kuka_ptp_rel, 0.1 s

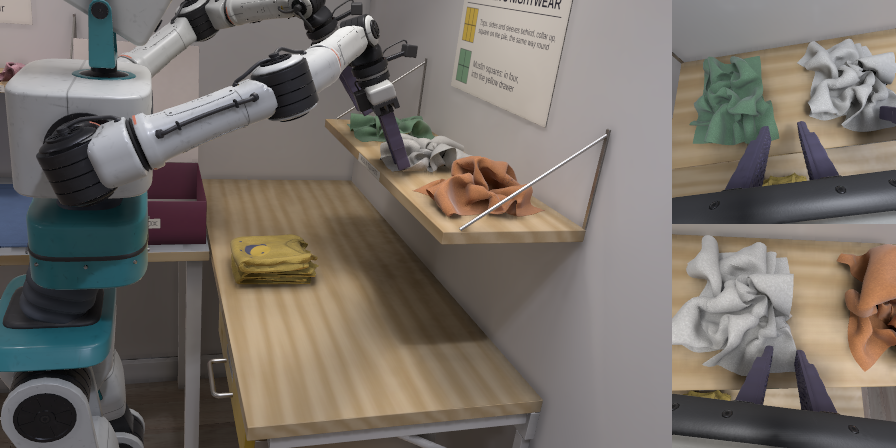R joints 112 -2 -92 53 -93 89 -117, 624 8 1163, 42 -6 -90, -14 -99 0, 32. L joints 128 39 -103 89 -87 79 -131, 601 212 1226, 56 0 -83, 0 -100 0, 40. Torso joints 393. Base. Camera 143 -1171 1504, 27 89 -36, 96 -26 9

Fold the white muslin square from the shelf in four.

R: PTP_REL {A1 -0.17, A2 0.13, A3 -0.09, A4 0.31, A5 -0.10, A6 -0.16, A7 0.20}
